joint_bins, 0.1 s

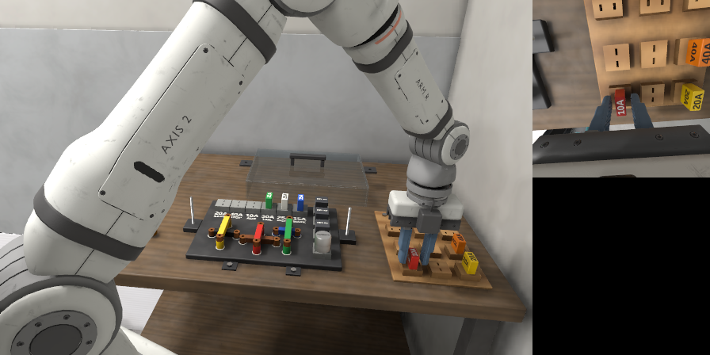R joints 32 35 99 0 46 -54, 526 -297 37, 0 0 -100, 36 -93 0, 28. Torso joints 469. Base. Camera -94 -317 458, 80 42 -43, 47 -88 1

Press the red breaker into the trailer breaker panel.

128 128 128 128 128 128 0 128 128 128 128
